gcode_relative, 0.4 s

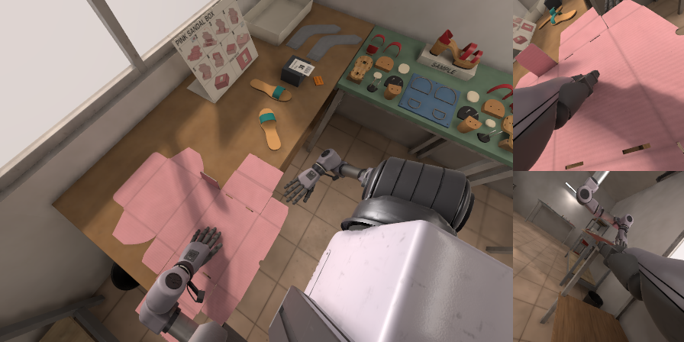R 146 -336 726, 14 55 -82, 19 80 57, 28, tips 55 104 74, 30 143 97, 5 151 105, -20 145 98, -44 122 85. L 322 104 830, -3 18 -98, -23 96 18, 29, tips 55 -104 74, 30 -143 97, 5 -153 102, -20 -145 97, -44 -122 85. Base. Camera 192 -47 1591, 20 -30 -93, -83 -56 0

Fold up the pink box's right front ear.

T1 G91 G1 X8.9 Y53.5 Z11.1 A-1.2 B0.3 C0.8 S28.2
T2 G91 G1 X0.0 Y0.0 Z0.0 A0.0 B0.0 C0.0 S14.3
